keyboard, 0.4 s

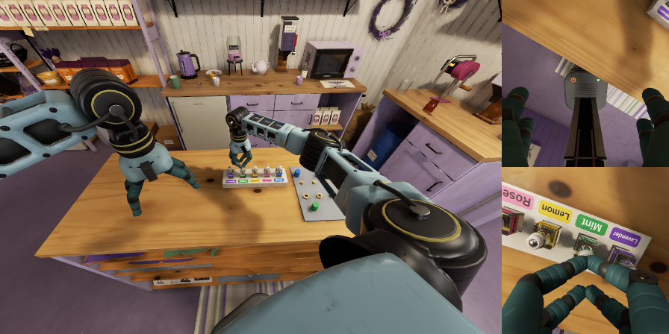R -43 531 530, 0 100 -1, -93 0 -38, 0, tips 19 -4 128, 19 7 129, -19 6 130, -19 -6 130. L -199 324 228, 0 100 0, 84 0 54, 112, tips 19 66 131, 19 -66 131, -19 -66 131, -19 66 131. Head -33 47. Camera 638, 0 73 69, 100 0 0

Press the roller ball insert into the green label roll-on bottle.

R> r20 w1 z10 thumb 0 -12 3 index 0 13 3 middle 0 14 3 ring 0 -15 3 L> w1
